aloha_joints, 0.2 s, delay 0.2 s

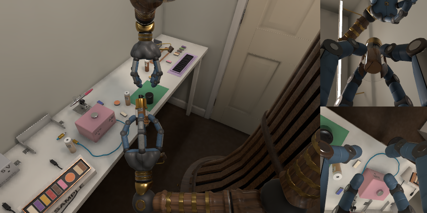R joints -44 95 122 120 104 83 43, 526 -188 989, -7 38 -92, 54 79 29, 62, tips 0 -41 179, 41 -1 178, 1 41 178, -41 0 179. L joints -28 -8 28 81 130 -90 -108, 501 48 1007, 16 -81 57, 8 -56 -82, 38, tips 0 28 178, 29 0 178, 0 -29 178, -28 0 177. Torso joints 471. Base. Camera 395 495 1548, 6 -69 -72, -99 -12 3
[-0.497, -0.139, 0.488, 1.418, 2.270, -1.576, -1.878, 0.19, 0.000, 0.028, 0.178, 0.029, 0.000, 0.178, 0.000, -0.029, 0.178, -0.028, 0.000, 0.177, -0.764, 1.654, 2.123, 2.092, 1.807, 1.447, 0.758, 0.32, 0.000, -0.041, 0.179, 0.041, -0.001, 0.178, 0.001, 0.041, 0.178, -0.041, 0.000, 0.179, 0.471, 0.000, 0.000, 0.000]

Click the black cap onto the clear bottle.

[-0.497, -0.139, 0.487, 1.418, 2.271, -1.575, -1.878, 0.12, 0.000, 0.002, 0.163, -0.013, 0.001, 0.149, 0.001, 0.011, 0.152, 0.009, -0.002, 0.153, -0.852, 1.527, 2.113, 2.095, 1.919, 1.212, 0.820, 0.32, 0.000, -0.041, 0.178, 0.041, 0.000, 0.178, 0.000, 0.042, 0.178, -0.042, 0.000, 0.179, 0.470, 0.000, 0.000, 0.000]
